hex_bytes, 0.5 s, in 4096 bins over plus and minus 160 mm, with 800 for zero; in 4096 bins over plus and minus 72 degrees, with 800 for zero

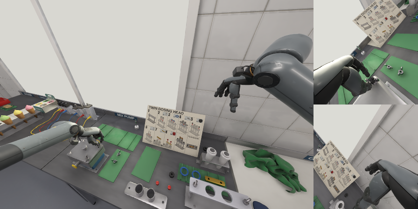R 293 233 381, 0 100 0, 4 0 100, 96, tips 17 -13 122, 29 106 123, 6 107 125, -18 107 121. L -378 572 431, 2 100 -1, -60 0 -80, 5, tips 17 -31 123, 25 -62 125, 6 -44 71, -13 -41 63. Base. Camera 715, 0 55 84, 100 0 0

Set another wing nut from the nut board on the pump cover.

8008008008008008000008008008008008008008008008008008008008207E96FA7F77F580EEF980080080080080080080080980C801802813800800800
